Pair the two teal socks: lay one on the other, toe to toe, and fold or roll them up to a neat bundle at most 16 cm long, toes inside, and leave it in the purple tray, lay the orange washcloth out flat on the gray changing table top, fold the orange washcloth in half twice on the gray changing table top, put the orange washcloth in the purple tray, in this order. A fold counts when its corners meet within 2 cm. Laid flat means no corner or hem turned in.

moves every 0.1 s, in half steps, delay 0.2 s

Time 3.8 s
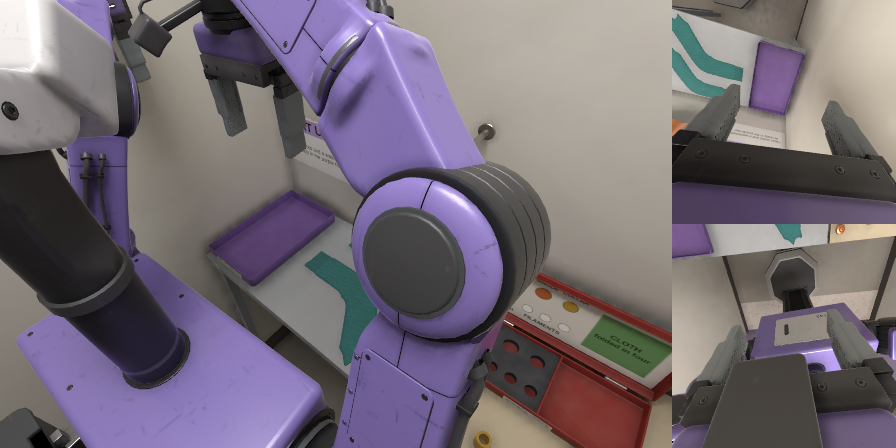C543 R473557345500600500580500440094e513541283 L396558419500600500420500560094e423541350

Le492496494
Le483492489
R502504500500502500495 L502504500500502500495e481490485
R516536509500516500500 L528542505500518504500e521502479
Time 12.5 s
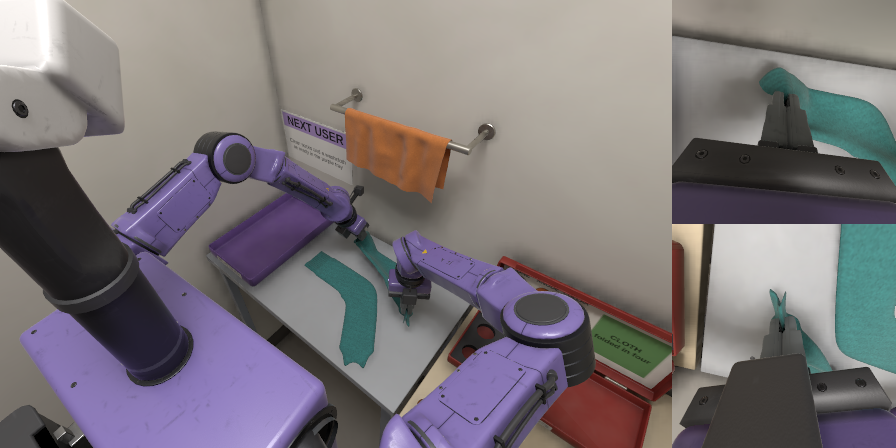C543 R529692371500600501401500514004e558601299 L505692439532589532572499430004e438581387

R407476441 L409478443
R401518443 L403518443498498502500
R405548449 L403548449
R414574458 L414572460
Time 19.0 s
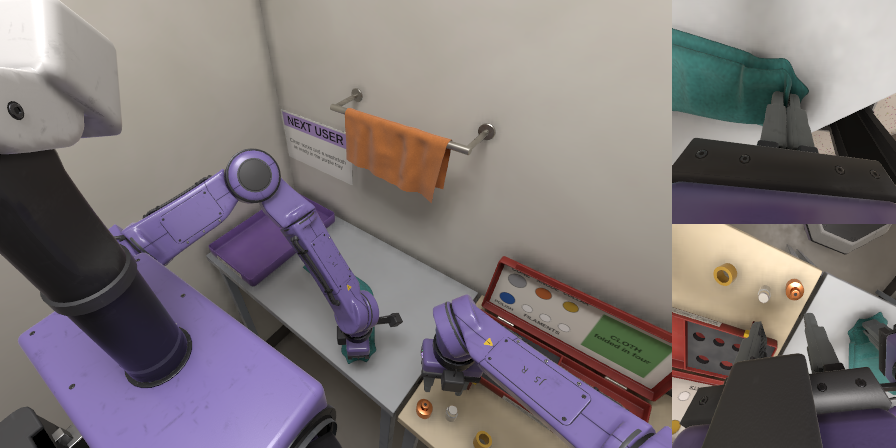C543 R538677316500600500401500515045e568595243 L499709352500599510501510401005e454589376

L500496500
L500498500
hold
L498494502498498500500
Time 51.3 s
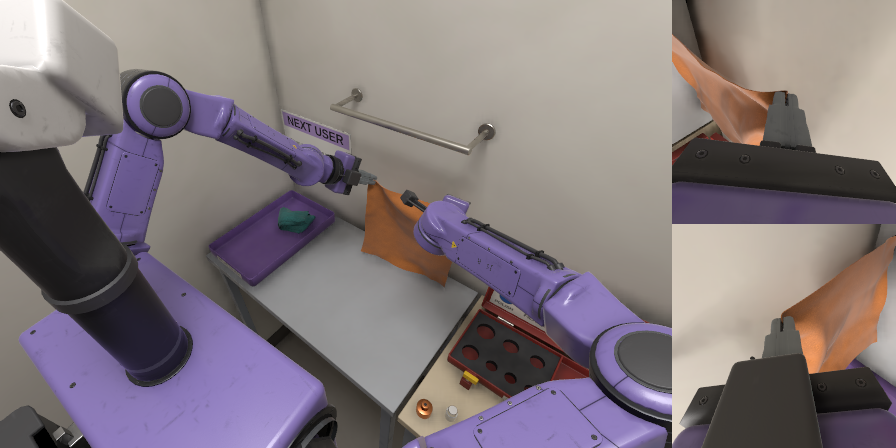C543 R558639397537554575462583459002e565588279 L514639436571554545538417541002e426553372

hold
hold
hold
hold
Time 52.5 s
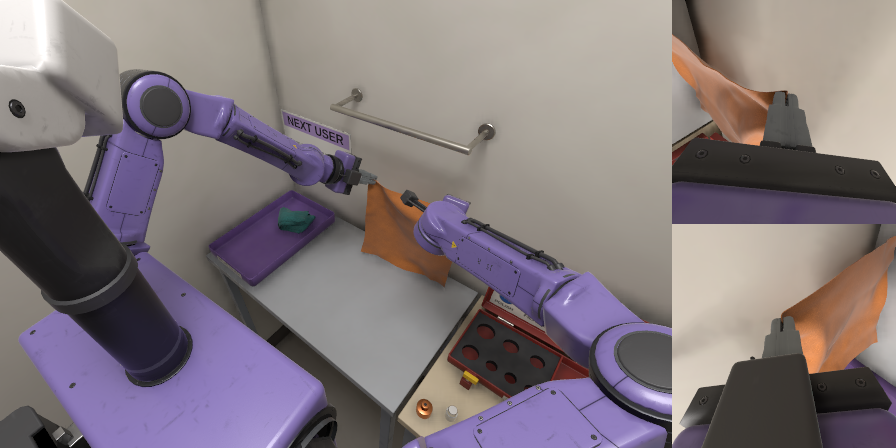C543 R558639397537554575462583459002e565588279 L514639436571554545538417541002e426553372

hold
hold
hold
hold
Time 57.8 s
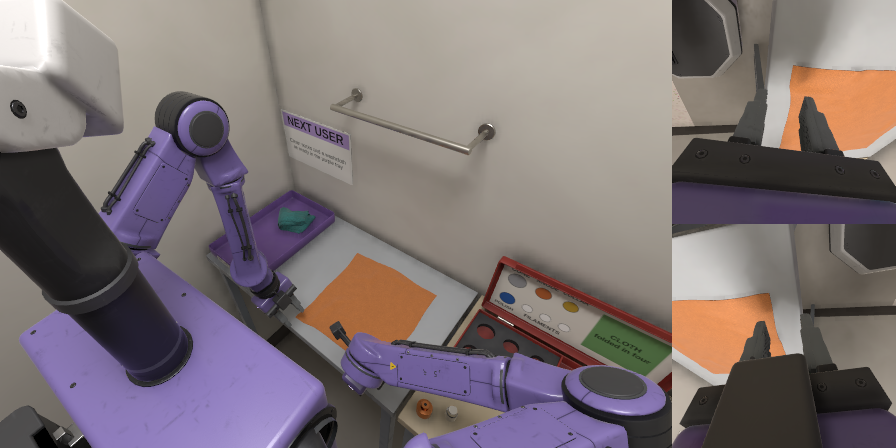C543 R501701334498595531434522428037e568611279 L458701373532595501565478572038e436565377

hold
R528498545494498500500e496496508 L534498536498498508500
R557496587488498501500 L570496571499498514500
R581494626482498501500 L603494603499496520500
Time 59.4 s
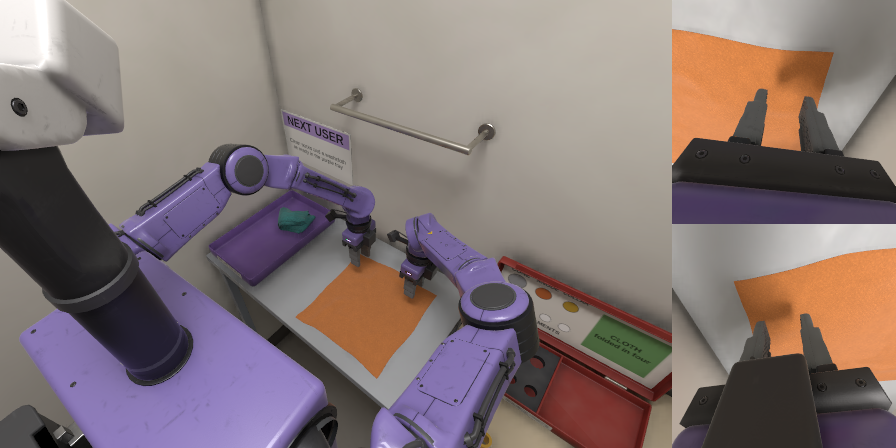C543 R540699393497600500436498423037e543615315 L507699422500600498564502577038e448598385

L513500513502500502500
R504500504500500498500
R502500500
hold
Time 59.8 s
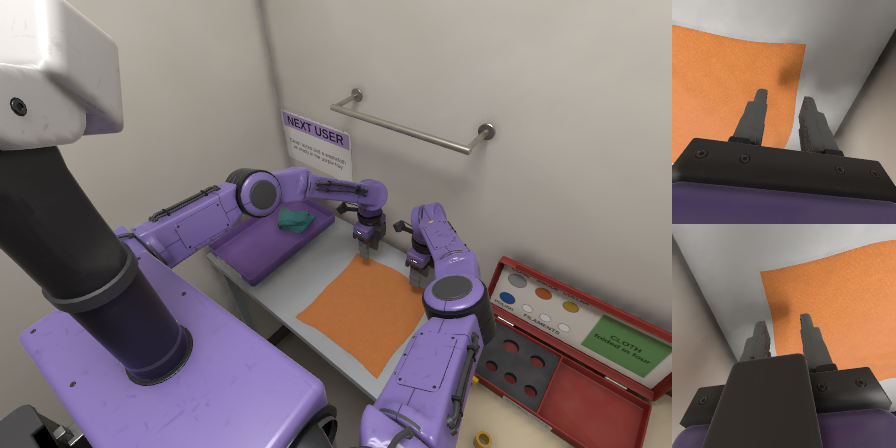C543 R543699398498600499436498423037e536618319 L511699425498600498564503577038e450606384

hold
L500500500
hold
R500510500 L500510500
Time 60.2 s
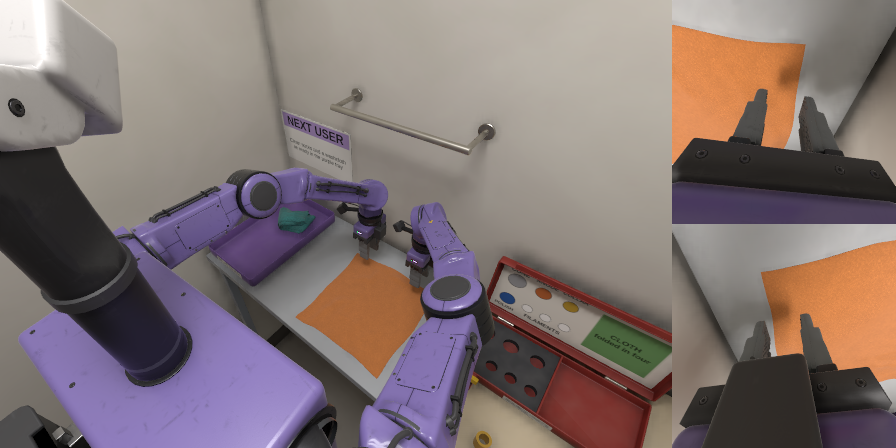C543 R543699398498600499436498423037e536618319 L511699426498600498564502577038e450606384

R502540504 L500540504500500498500
R504568506 L500566504
R504580506 L500580504
R502568502500500498500 L500570504500500500497
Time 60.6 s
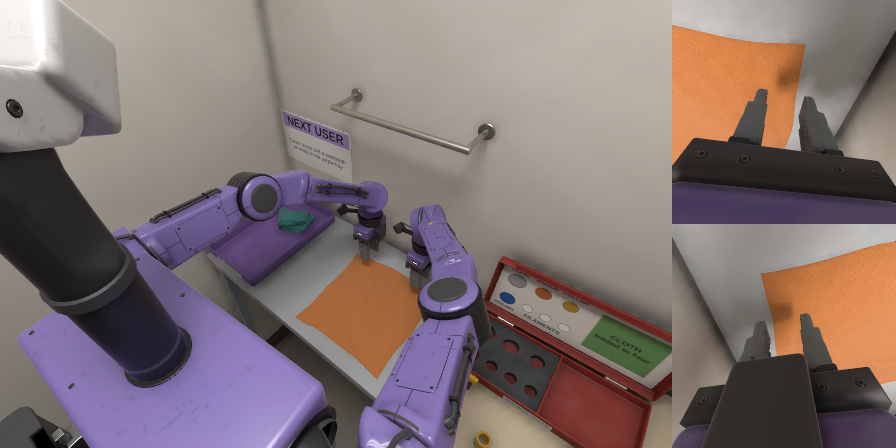C543 R544703398498600499436498423037e533621320 L511703426498600498564502577038e451610383

R500544500e429548516 L500546502
R498522498500500498489e460526508 L500524498502500500492
R498510496e494506500 L498508496
R496506494500500500490e528492495 L496508492500500500490
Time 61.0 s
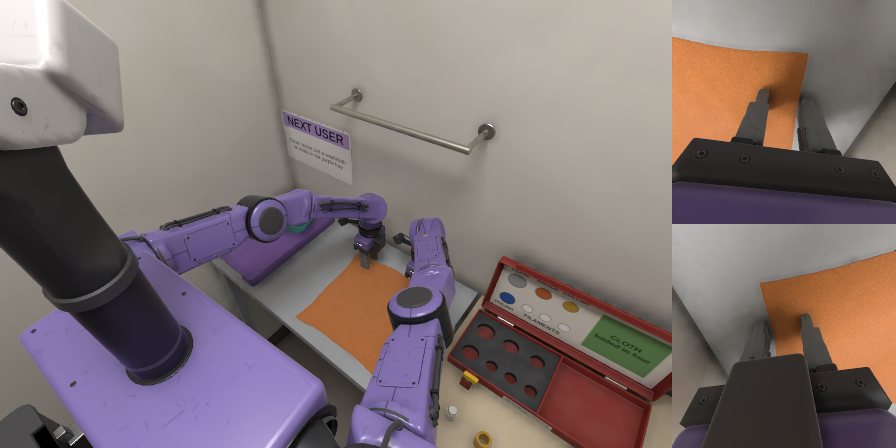C543 R544712398499600498436498423026e522630323 L511712426499600499564502577027e451621381

R496506494 L494508492
R496508492500500500492 L494506492498500500491
R493508490 L492506490
R493508490500500500495 L492506492500500500495
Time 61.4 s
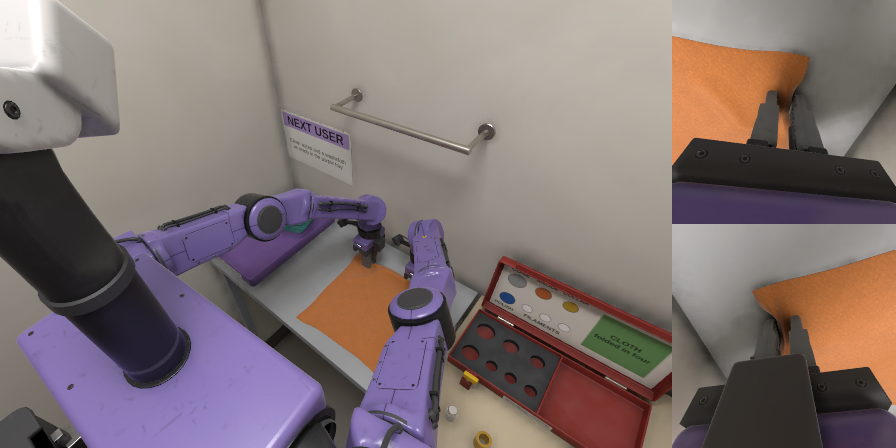C543 R543712397499600499436498423008e527628322 L510712425499600499564502577006e451618382

R493508490 L492506492
R494500492 L494500492
R496482494 L494482494
R496470496 L496470496
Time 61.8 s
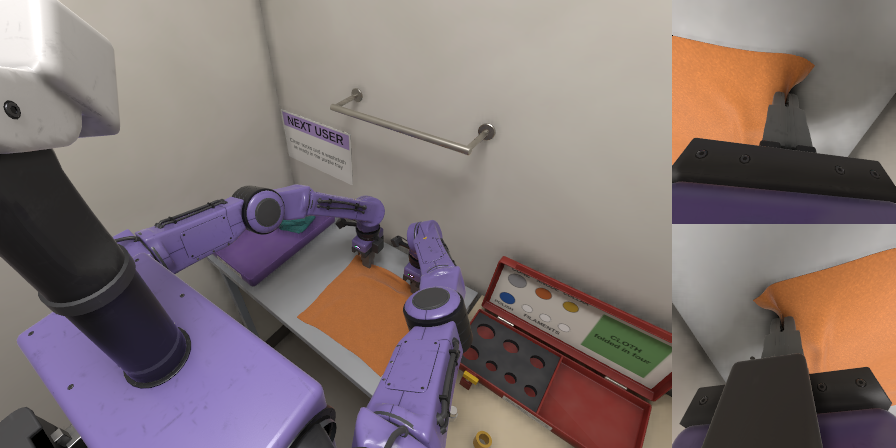C543 R542712396499600499436498423002e531626320 L509712424499600499564501577002e451615383

R500470498 L498470498
R498480498 L498478498
hold
hold
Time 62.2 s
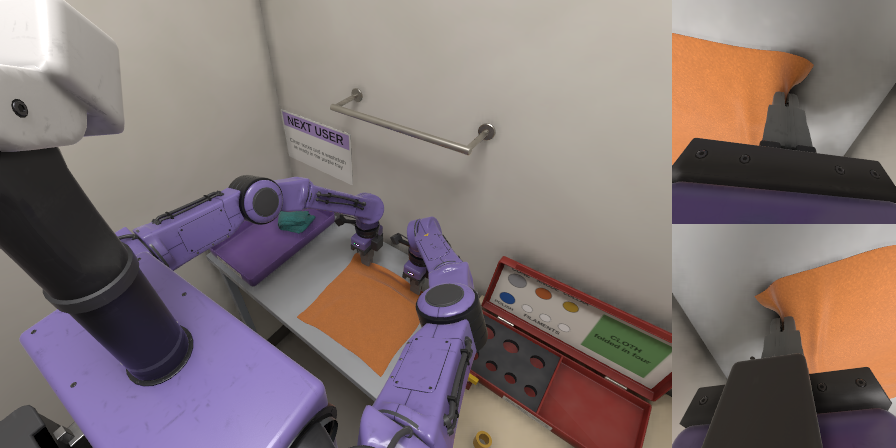C543 R542708396499600499436498423002e535622319 L509708424499600499564501577002e450609384

hold
hold
hold
hold
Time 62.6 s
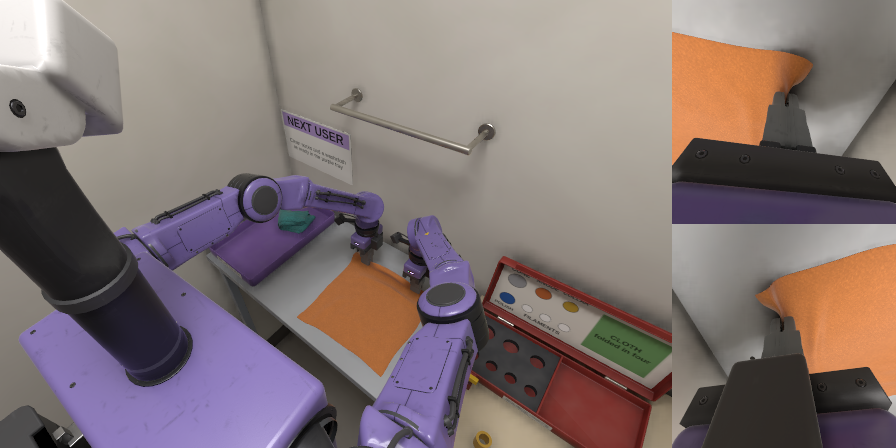C543 R542708396499600498436498423002e535622319 L509708424499600499564502577002e450609384

Le490510508
Le483516517
L502502500e473524525
Le465528530
L500500502500500500500e460532532
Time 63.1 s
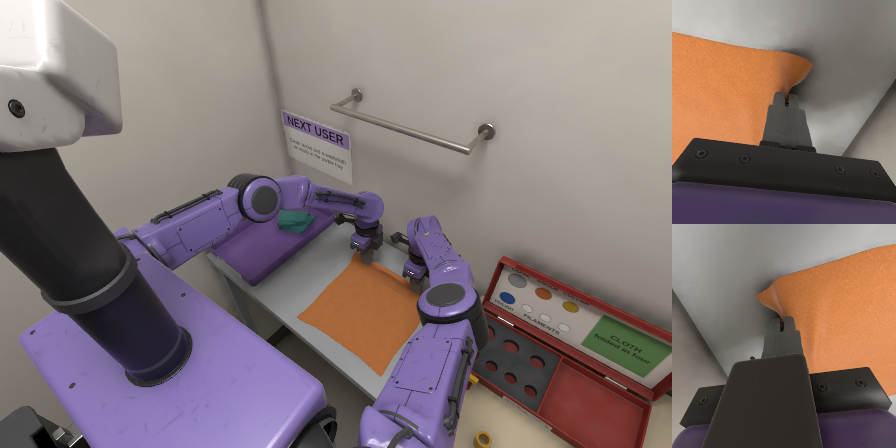C543 R542708396499600499436498423002e535622319 L509708423499600498564502577002e450609384

R498496498 L498494504e469522526
R489472487 L489470489
R479442471502500498500 L477440473502500498500
R466416456504500496500 L464414454506500496500
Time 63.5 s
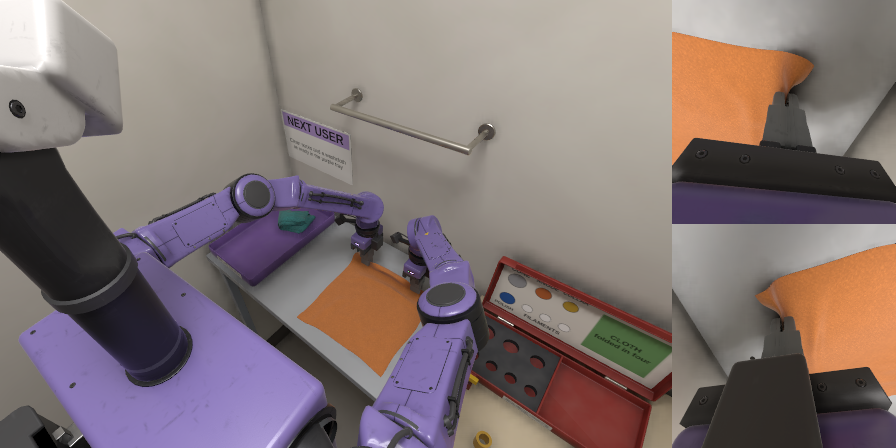C543 R542708396499600498436498423002e536621319 L509708424499600498564502577002e444613389

R453404440506500494500 L451402438508500494500
R442404427510500492500 L438406425510500492500
R434410415513502489500 L430412415513500489500
R427426408517502487500 L421428406515500487500
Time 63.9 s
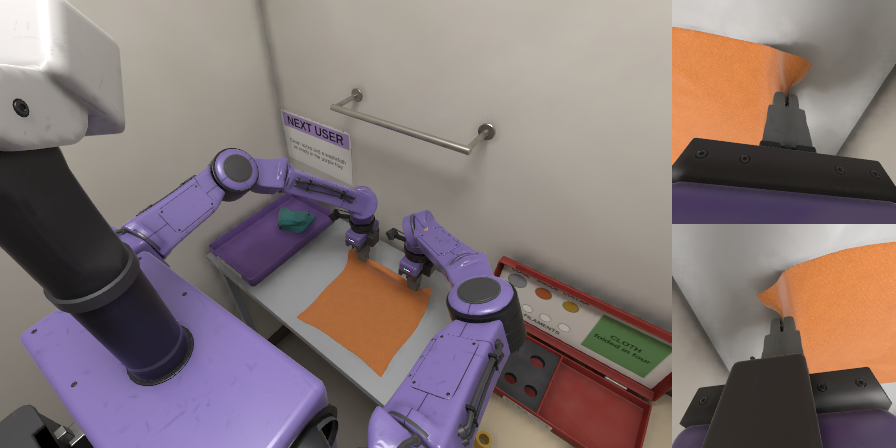C543 R536696390502600501436502423002e548607311 L504695417502600502564497577002e434592394

R423444402519502485500 L417444400519500485500e450364456
R423480402521500483500 L417482400521500483500e483384437
R427516408521500481500 L421518406521500483500e524408421
R436546421519500483500 L432548419517500483500e569436404
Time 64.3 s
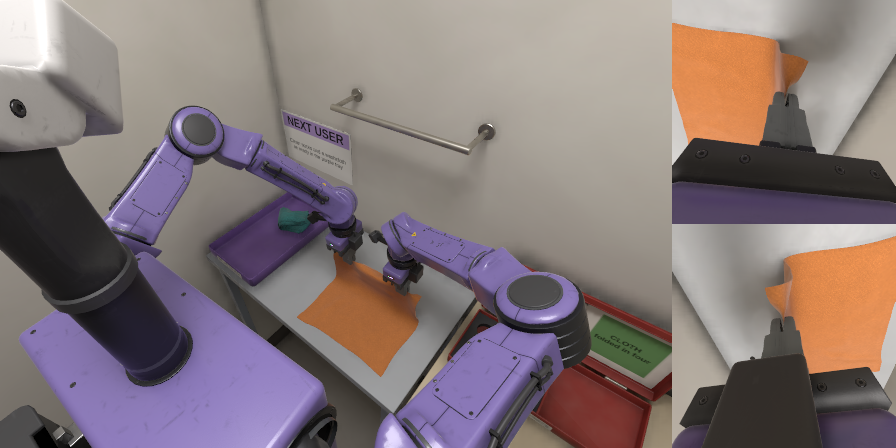C543 R524684374510599512436516424002e556596300 L491684401511598514563483576002e426570388

R449558435517500485500e500518506 L441560433513500487500e576468420
R455564444515500489500e495528514 L447566441511500489500e549510475
R455570444515500489500e491534520 L447572441511500489500
R451574442515500487500e480538533 L449574439513500487500
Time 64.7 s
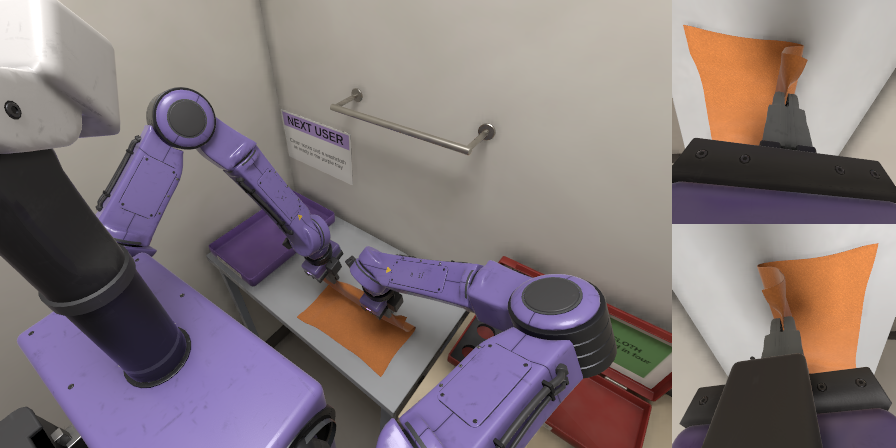C543 R515692363519596522439529427002e556597300 L481692390518596523561471573002e436563376

R451570442513500487500 L455568440513500485500
R453564444511500489500 L459560444513500485500
R459556448510500493500 L463554446509500490500
R464548452508500496510 L465546452508500492510
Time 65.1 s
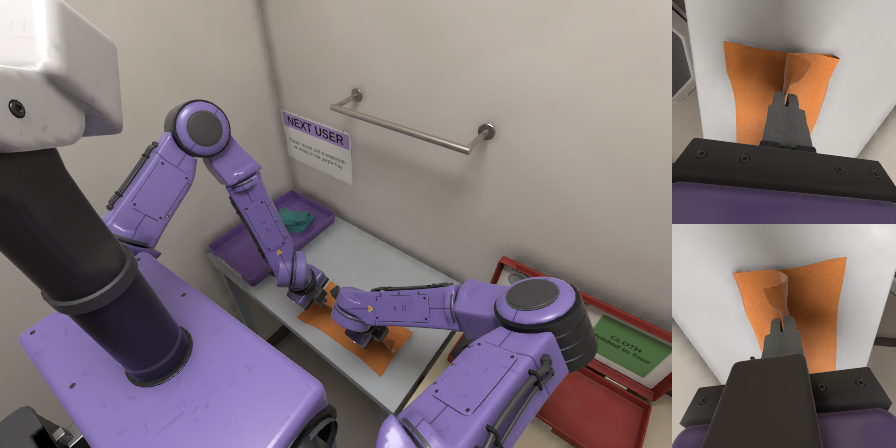C543 R508703354525592529441538429002e553602305 L473703380524593529560462571002e434575387

R472530463 L474530463
R481514479502500498511 L481514477502500498511
R489502489 L489502489502500498500
R492492490500500500507 L492492490500500500507
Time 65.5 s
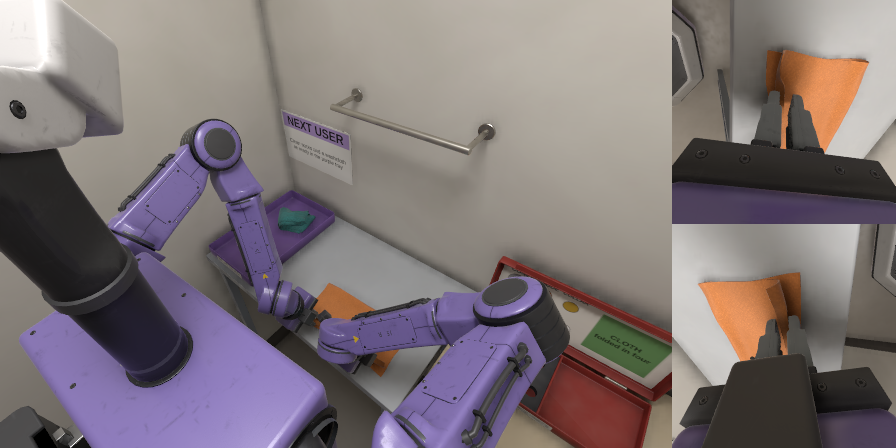C543 R503709348527591532441542431024e550607309 L469709374527591532558458570024e435585391

R487470483498500502500 L487470483498500502500
R483448479492500506510 L483448479492500506510
R485434483479498515500 L487436487481504519500
R492430490467496524500 L494432496470508532500
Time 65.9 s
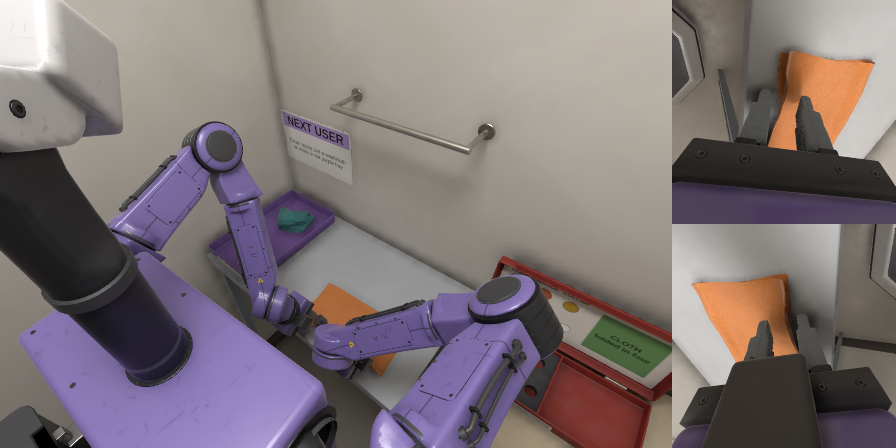C543 R501705345526591531441541430041e551604308 L467705372527591531558459570041e434581390

R496440500465494528500 L506442504467508530500
R500460504475496521500 L514458503475506519500e520414415
hold
hold
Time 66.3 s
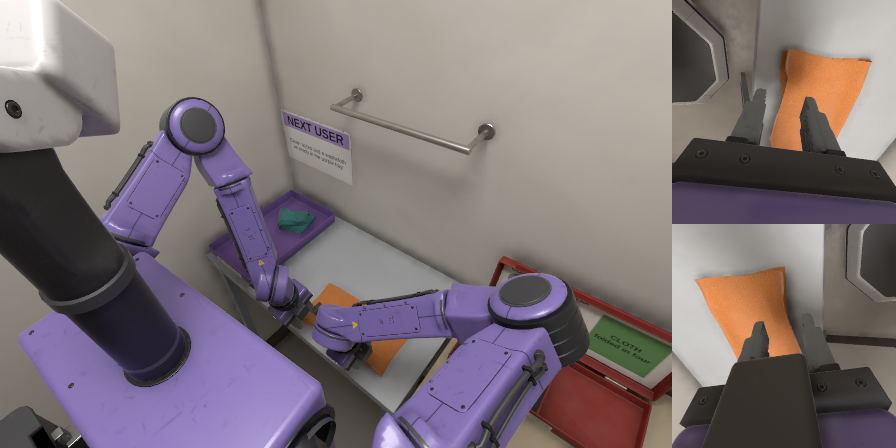C543 R500696344516597518439524424041e556599302 L466697371514597518565477572041e434564379

hold
hold
hold
R500500506498488498505 L521498515498518502505
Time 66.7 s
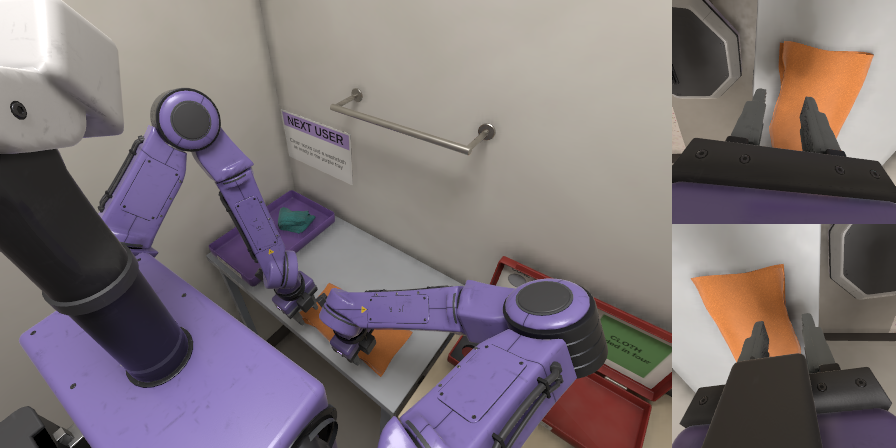C543 R500695345513598514439519423041e556599301 L467695371513598514566481572041e435562376

R501498512496476498500 L540496530498536504500e526492469
R499494518494464496505 L560494547498556506507e502508506
R499494524492456494500 L575492554498568508500e461538568
R497492528492450492505 L583492562496578508505e429568610
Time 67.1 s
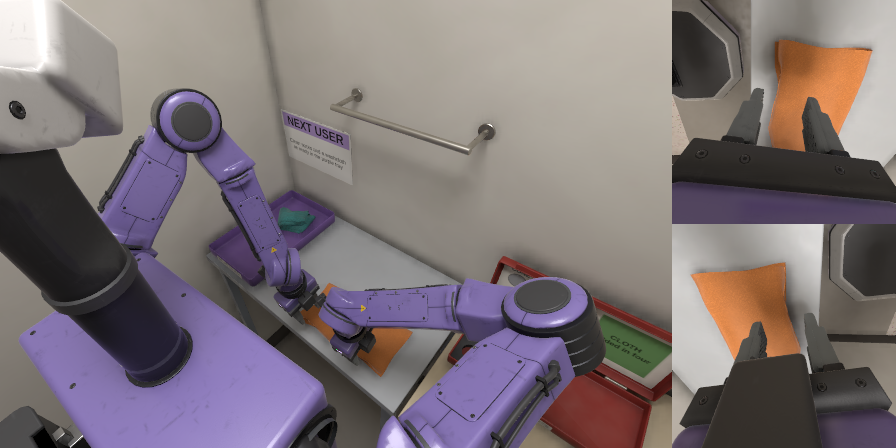C543 R500695346512598514444518419051e555598302 L470695374512598512574483565051e437561373

R498492532490446493500 L583492566495584510500
R496492530490446493505 L582494568495588512505
R497492528490444493500 L583492566495588512500
R495492528492440490503 L583492556497586510500
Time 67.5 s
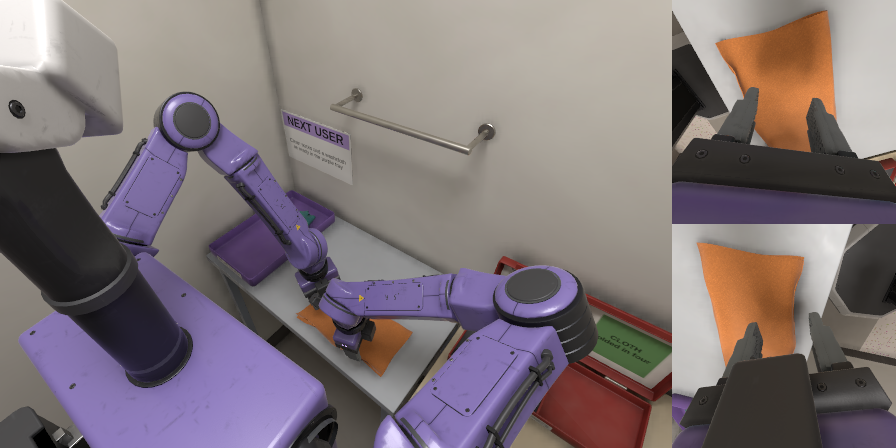C543 R500693351513598512472515405061e552594305 L485693385511599505596488525061e428573389

R490494531491432488500 L574492538498582508500
R482494533493424484500 L559494517498574508503
R474494533493418482500 L544496494500566506500
R470496532495416482500 L533498474500558506500
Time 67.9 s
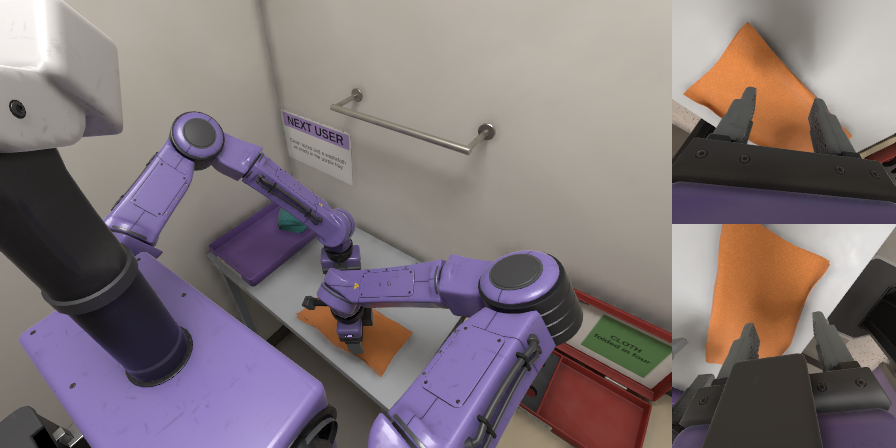C543 R499693354514598512502512401064e547591309 L496692392506600500599494486064e428585395

R468496532497416482500 L526500461502550504500e526518493
R468496532497416482500 L524500455502546504500e526514491
R465496530497414480500 L520500453502546504500e526512491
R467496528497422482500 L518500457502542504500e523506489
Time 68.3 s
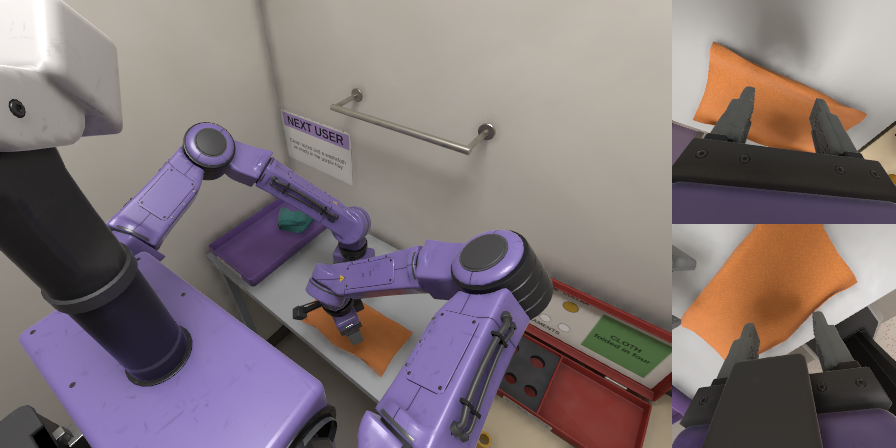C543 R494692360517597517551506414064e540588314 L501692387502600499588498453064e432589394

R477498519499446488500 L510500469e516506493
L505500482502516502500
R496500504
R498500502500496500500
